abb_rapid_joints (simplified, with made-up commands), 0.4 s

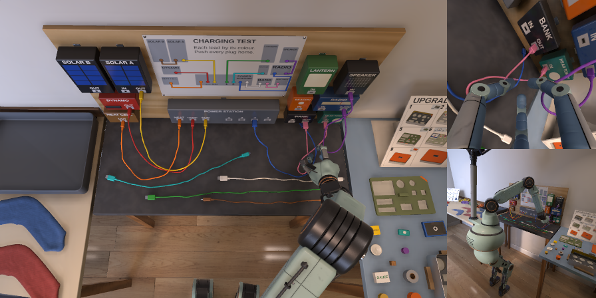R joints 34 47 104 -53 -41 87, 579 -272 844, 81 4 -59, 32 -86 39, 26, tips 0 -21 147, 18 10 147, -18 11 147. Torso joints 263. Base. Camera 178 31 1877, 35 2 -94, 9 -100 1
MoveAbsJ [33.9,47.0,103.6,-52.8,-41.3,86.6], v10, fine, tool0;
g_MoveTo 25.8;
Set_thumb [0.0,-21.0,146.8];
Set_index [18.0,10.1,146.6];
Set_middle [-18.1,10.6,146.8];
Set_torso [262.7];
Set_base [0.0,0.0,0.0];

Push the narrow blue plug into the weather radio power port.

MoveAbsJ [33.4,47.5,103.6,-50.2,-40.4,85.4], v30, fine, tool0;
g_MoveTo 21.4;
Set_thumb [0.0,-18.0,145.8];
Set_index [15.0,8.1,145.6];
Set_middle [-15.1,8.6,145.8];
